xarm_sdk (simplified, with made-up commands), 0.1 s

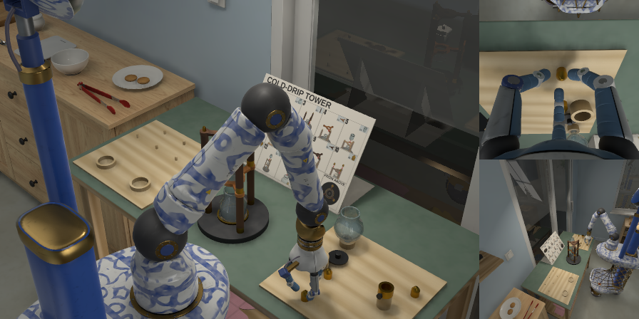R 385 -135 53, 0 1 -100, 51 86 1, 33, tips 0 -24 147, 21 12 147, -22 12 147. Base. Camera -554 -838 1256, 58 58 -57, 70 -72 -1
arm.set_servo_cartesian([385.4, -134.8, 53.4, 179.7, -0.4, 149.4])
arm.set_gripper_position(199)
arm.move_thumb(0.0, -24.5, 146.8)
arm.move_index(21.2, 12.3, 146.5)
arm.move_middle(-21.8, 12.4, 146.7)
base.move(0.0, 0.0, 0.0)

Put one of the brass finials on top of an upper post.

arm.set_servo_cartesian([387.0, -130.6, 36.2, 179.7, -0.3, 149.5])
arm.set_gripper_position(203)
arm.move_thumb(0.0, -24.7, 146.9)
arm.move_index(21.5, 12.4, 146.6)
arm.move_middle(-22.1, 12.6, 146.5)
